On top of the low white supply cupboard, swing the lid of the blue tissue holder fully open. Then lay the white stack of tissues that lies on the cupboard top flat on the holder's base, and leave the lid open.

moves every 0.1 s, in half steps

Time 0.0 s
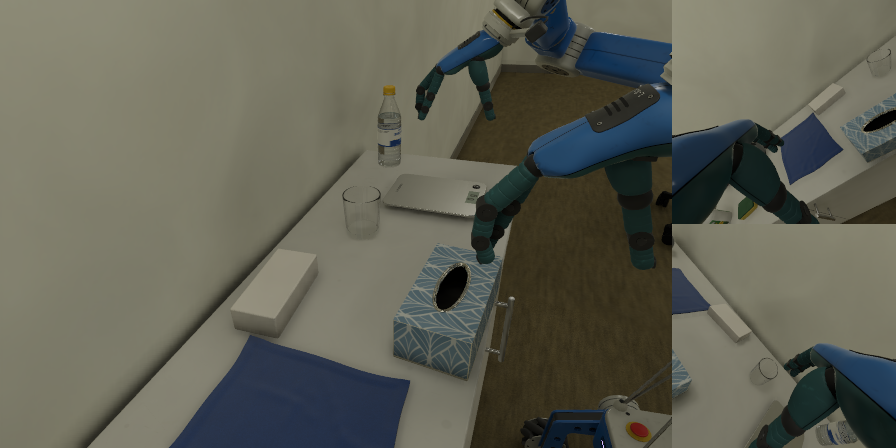C531 R549567448500600500403500525096t515488623i521606624m504606625e618554503 L543556325500600500597500475096t515512623i521394624m504394625e611543257

R502498500 L504498500
R508506495498498500500 L502508504502504500500
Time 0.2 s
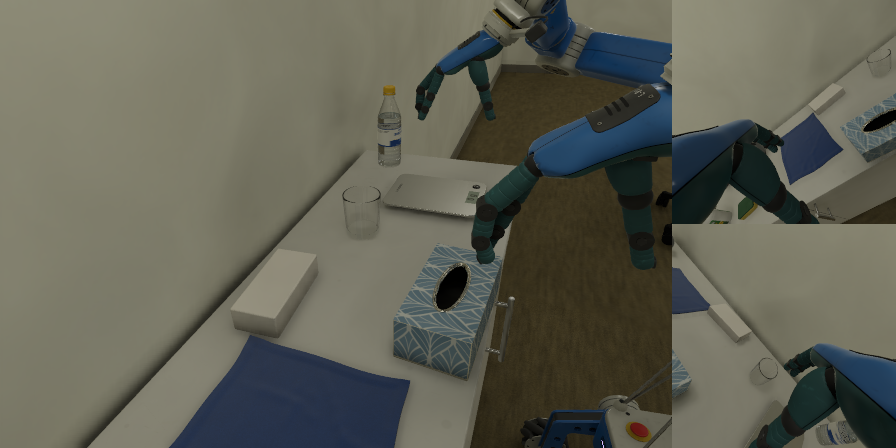C531 R549567448500600500403500525096t515488623i521606624m504606625e618554503 L543556325500600500597500475096t515512623i521394624m504394625e611543257

R517522483496494502500 L501528508504510498500
R529542470492488503500 L499552514508518497500
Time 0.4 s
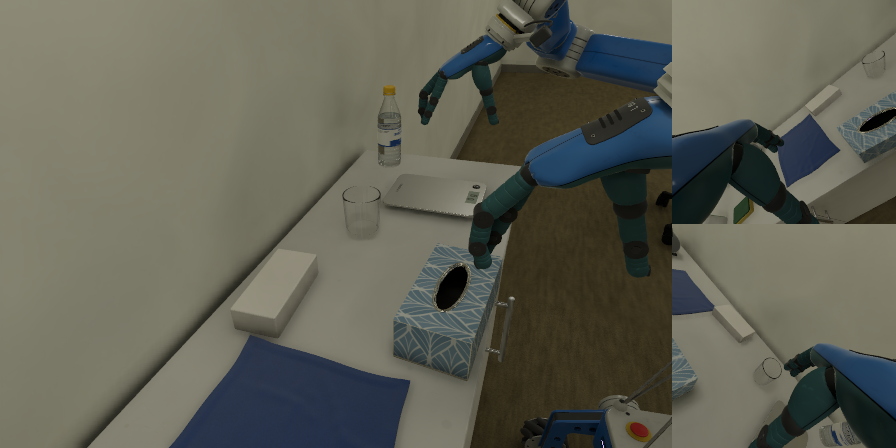C531 R550569446500600499403500523096t515488623i521606624m504606625e618555504 L543558326500600501596500473096t515512623i521394624m504394625e609546257

R538558459488484503500 L496572520512524495500
R546568450486482503500 L494588524515528493500
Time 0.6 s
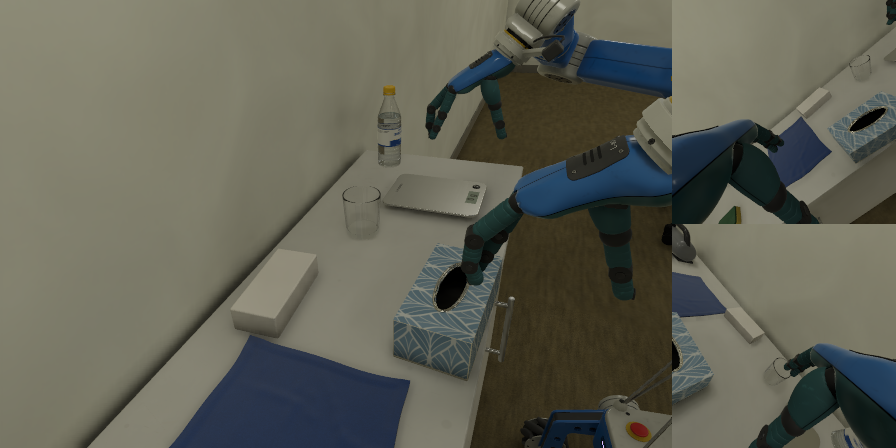C531 R554576441499600494401500517096t515488623i521606624m504606625e620559505 L543567329503600506593499463096t515512623i521394624m504394625e608554256

R551574444484480505500 L494596528517532493500
R553578442484480505500 L494600528517532493500
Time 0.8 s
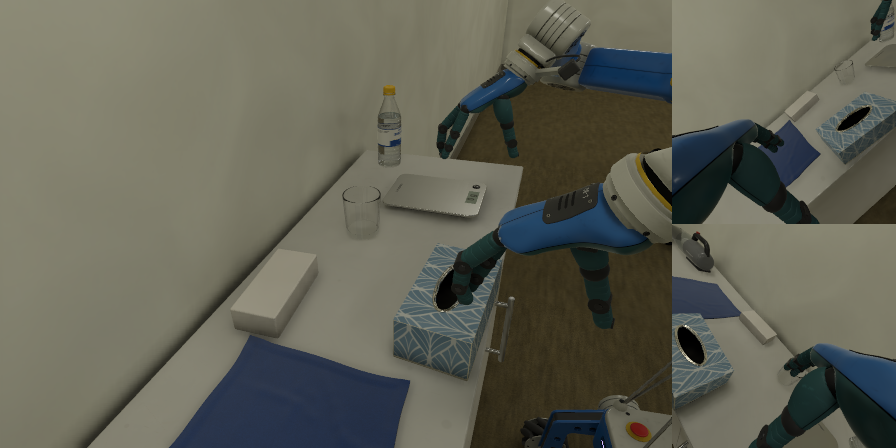C531 R559583436498599489401499510096t515488623i521606624m504606625e623564506 L542577331506599511589499453096t515512623i521394624m504394625e607563256

R553580442484478505500 L496600528519532494500
R553580442484478505500 L494600528517532493500
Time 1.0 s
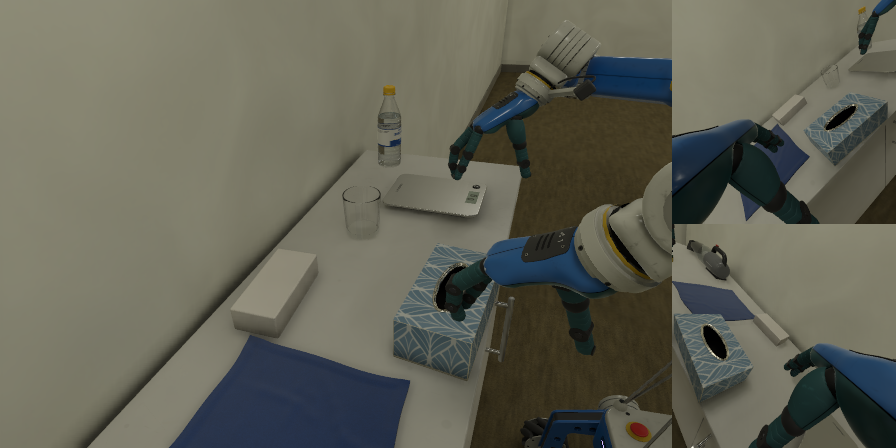C531 R563591430497599484400498504096t515488623i521606624m504606625e626569508 L541586334510598516583500445096t515512623i521394624m504394625e607572257

R553580442484478505500e532572503 L493602530517534493500
R549574446484480503500 L494594528516532495500
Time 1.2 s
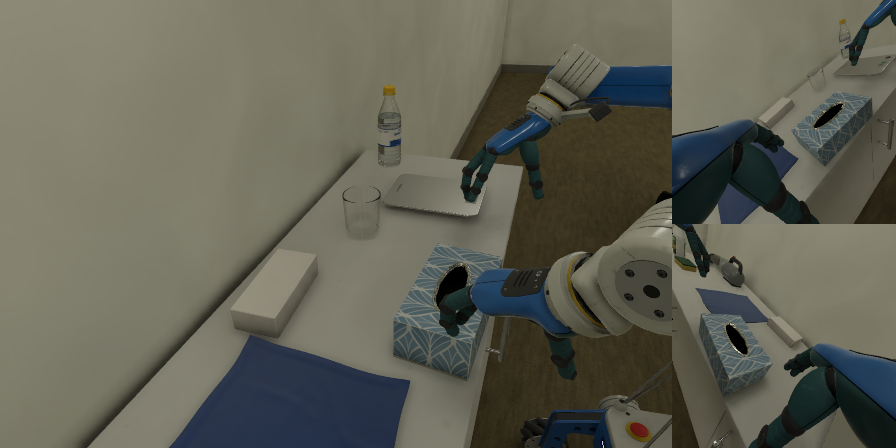C531 R567597425497598480400496498096t515488623i521606624m504606625e629576508 L541594336513597519578501438096t515512623i521394624m504394625e607580258

R544568452486482503500 L496584524514528495500
R537554461488486503500 L496566520512522497500
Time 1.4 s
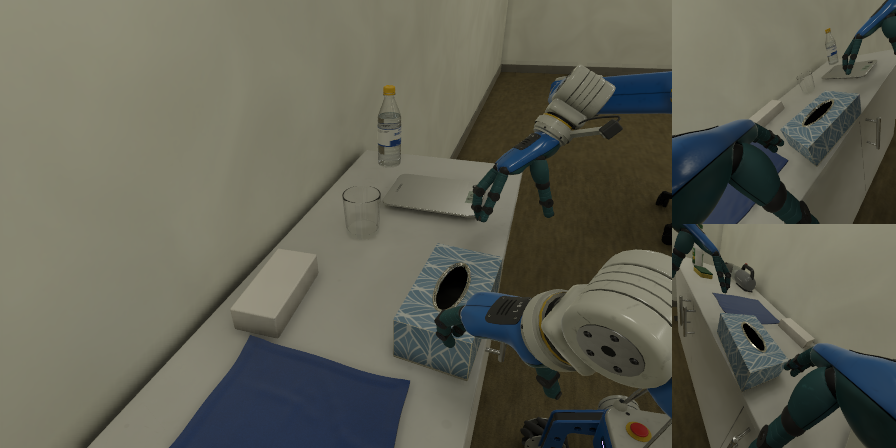C531 R571604420498597475400495492096t515488623i521606624m504606625e632582508 L540602339517596523572504430096t515512623i521394624m504394625e607587260

R529538470492490503500 L497548516508516497500
R518522481494494501500 L499528510506510499500
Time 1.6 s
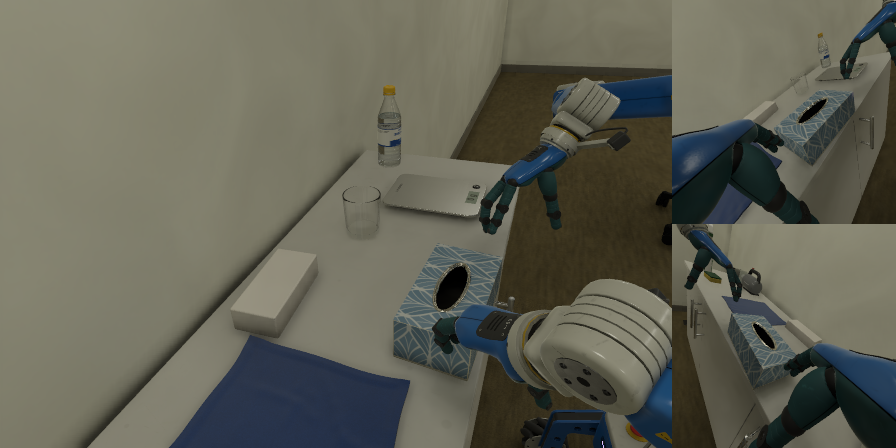C531 R575609416497596471401494488096t515488623i521606624m504606625e634585508 L540609340520595525567505426096t515512623i521394624m504394625e607591262

R509510493 L500512504
hold
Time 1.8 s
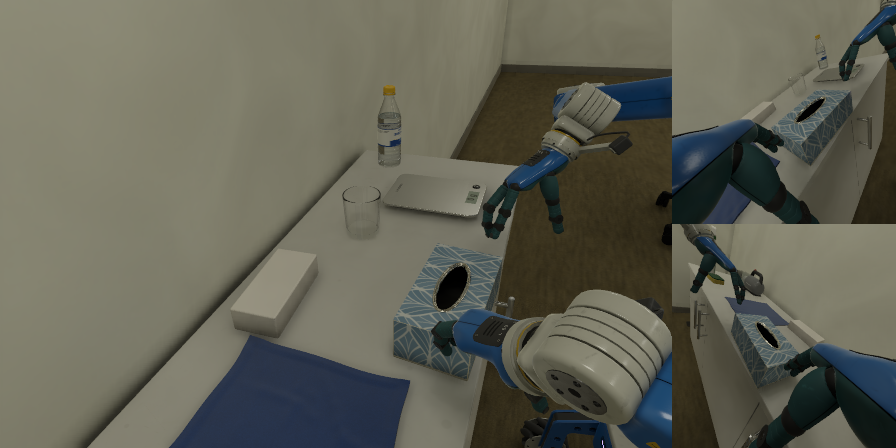C531 R575610416498596471401494488096t515488623i521606624m504606625e634587507 L540610341520595525566506425096t515512623i521394624m504394625e607592263

hold
hold
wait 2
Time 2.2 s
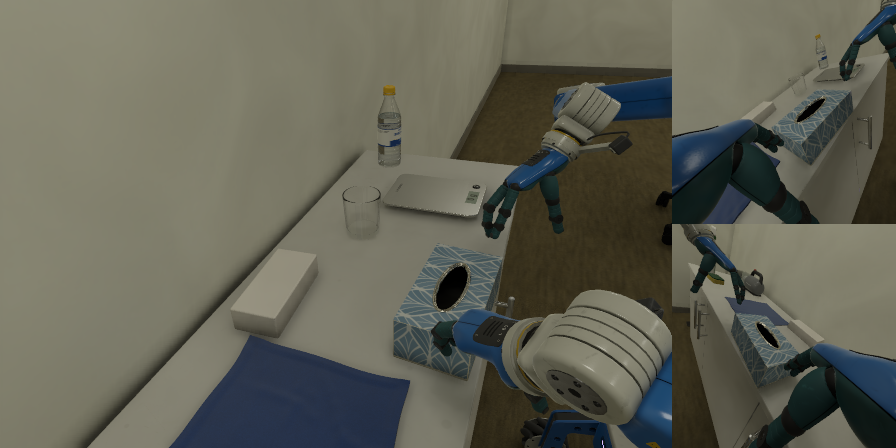C531 R575610416498596471401494488096t515488623i521606624m504606625e635587507 L540610341520595525566506425096t515512623i521394624m504394625e607592263

R502496502 L504494500
hold
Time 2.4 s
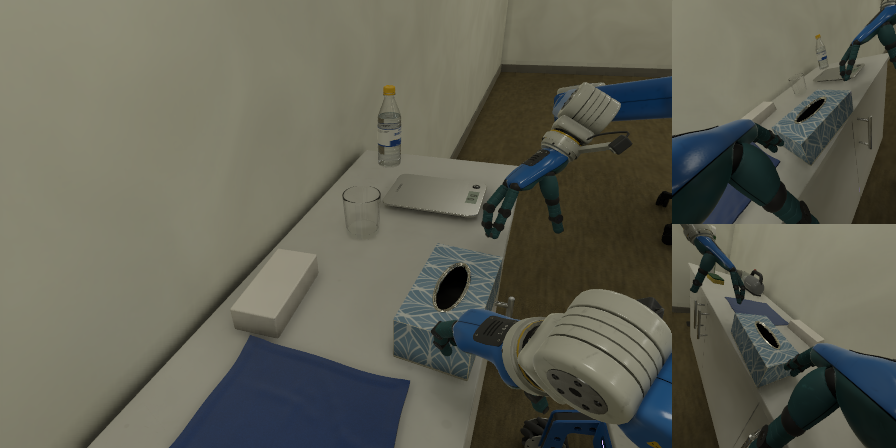C531 R575609416498596471401494488096t515488623i521606624m504606625e635587507 L540609341520595525566506425096t515512623i521394624m504394625e607592263

hold
R504496500
L502496502
hold
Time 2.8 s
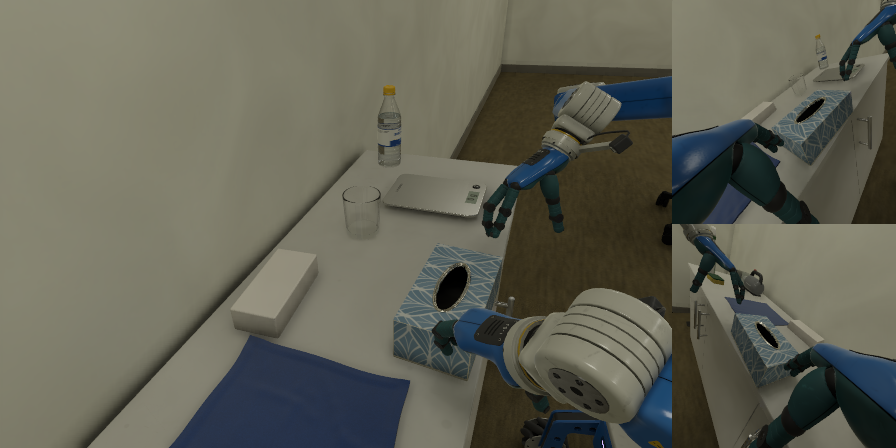C531 R575609416498596471401494488096t515488623i521606624m504606625e635586508 L540609341520595525566506425096t515512623i521394624m504394625e607592262

R502504500 L504502502
R502524498 L506524501
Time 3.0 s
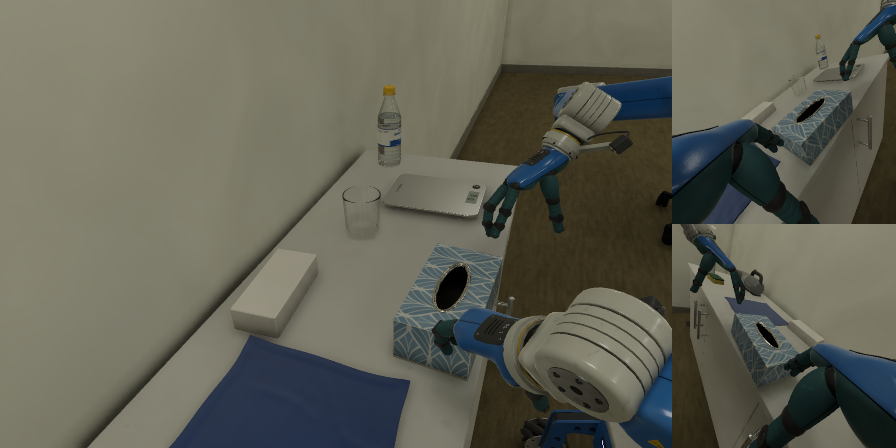C531 R575610416498596471401494488096t515488623i521606624m504606625e635587508 L540610341520595525566506425096t515512623i521394624m504394625e607592263

R503548494 L508548503
R501564488 L511564509
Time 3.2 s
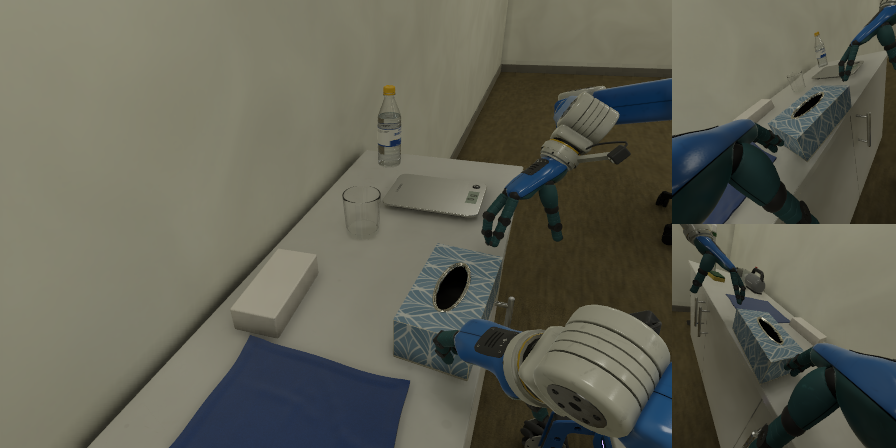C531 R575615415498596471401494488096t515488623i521606624m504606625e636589507 L541615341520595525566506425096t515512623i521394624m504394625e608594263

R497566484 L511564515
R494548481 L512546519
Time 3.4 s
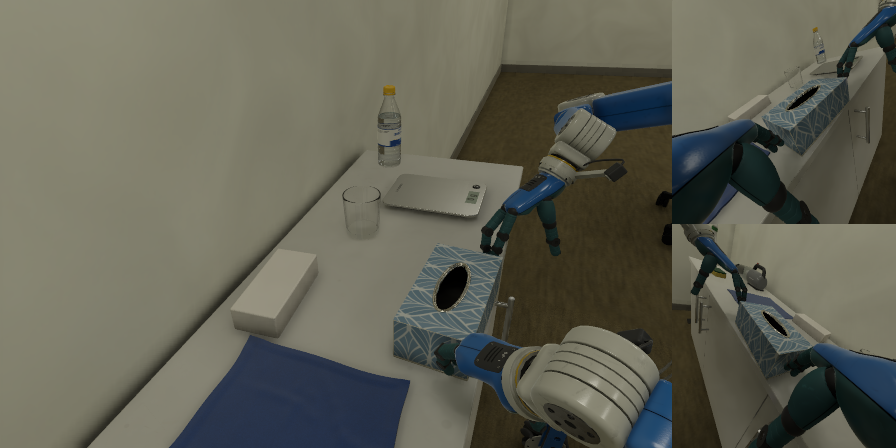C531 R575622414498596471401494488096t515488623i521606624m504606625e637593506 L541622342520595525566506425096t515512623i521394624m504394625e610597263

R492526481 L512526521
R493506485 L509506517
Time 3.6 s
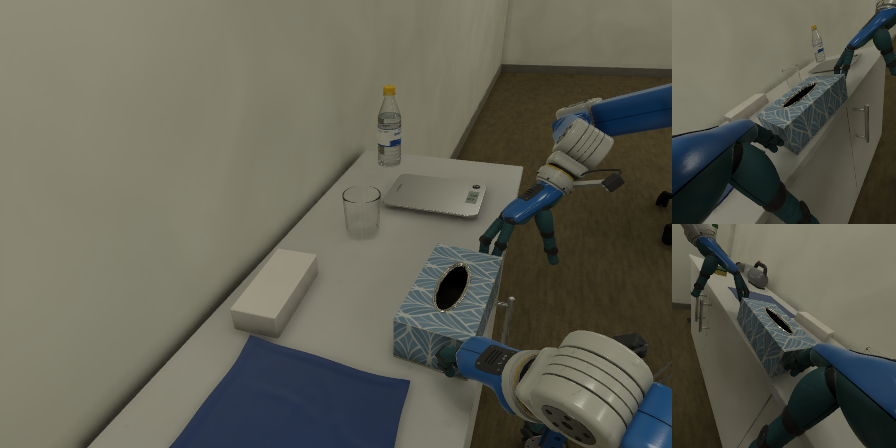C531 R574624412498596471401494488096t515488623i521606624m504606625e636596504 L543624345520595525566506425096t515512623i521394624m504394625e611598264

R495494492 L505496512
R492482499 L497482508
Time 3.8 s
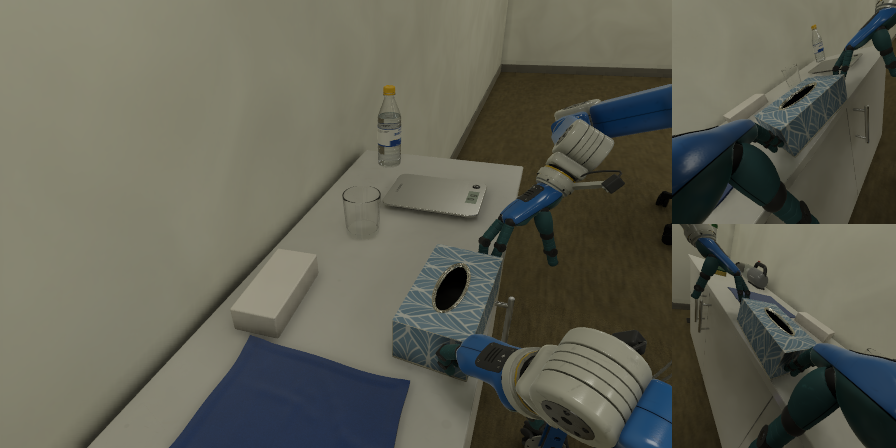C531 R573624411498596471401494488096t515488623i520604625m504606625e635596503 L543623345520595525566506425096t515512623i519396625m504394625e610599264

R488468505 L491468509
R477454512i502503499 L479454514i503498499
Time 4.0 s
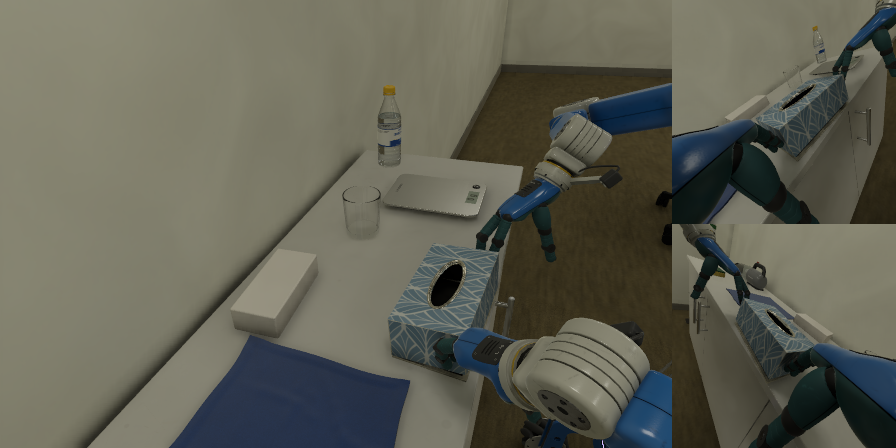C531 R572621412498596471401494488096t515488623i519603625m504606625e633595503 L541621346520595525566506426096t515512623i519396625m504394625e609598264

R466446517i503504499 L468446519
R454440524 L454440526i503497499
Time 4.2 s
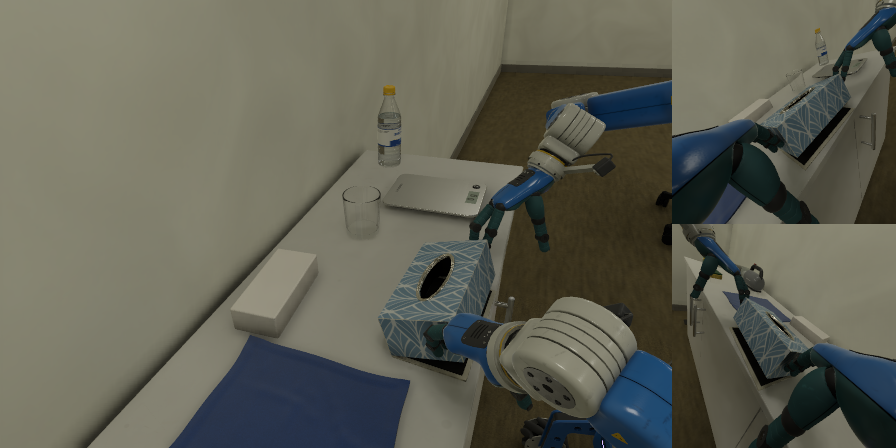C531 R568616414498596471401494488096t515488623i520603625m504606625e631592504 L538616348520595525567506426096t515512623i520396624m504394625e605596266

R443442527i503505498e478466502 L445442531
R435450533i503505498 L437452537i503497500
